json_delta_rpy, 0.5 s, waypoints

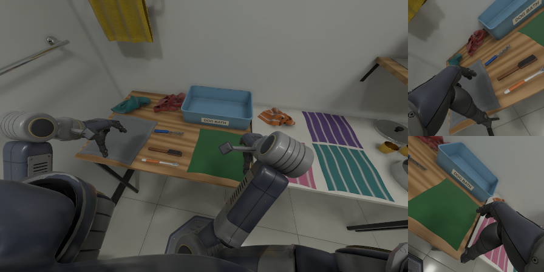R 370 -84 194, 0 0 -100, 100 8 0, 96, tips 15 -12 123, 21 106 124, 4 106 125, -13 107 122, -28 104 102. L 349 411 190, 0 0 -100, -100 0 0, 96, tips 15 12 123, 24 -105 124, 6 -106 125, -10 -40 69, -21 -39 62. Base. Head 10 52. Camera 106 15 619, 61 11 -79, 17 -98 0

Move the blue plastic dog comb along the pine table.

{"right": {"position": {"x": 0.0, "y": 0.1, "z": 0.0}}, "left": {"position": {"x": 66.0, "y": -26.7, "z": -17.3}, "rotation": {"roll": -0.1, "pitch": -0.3, "yaw": 1.9}, "grip": 0.89, "thumb": {"thumb_x": -0.1, "thumb_y": -10.7, "thumb_z": 2.0}, "index": {"index_x": -0.5, "index_y": 8.2, "index_z": 1.2}, "middle": {"middle_x": -0.1, "middle_y": 8.5, "middle_z": 0.5}, "ring": {"ring_x": 0.0, "ring_y": -0.3, "ring_z": -3.2}, "little": {"little_x": -0.4, "little_y": -0.5, "little_z": -3.2}}, "base": {"forward": 0.0, "left": 0.1, "turn_left": 0.0}, "head": {"pan": 0.1, "tilt": -0.1}}
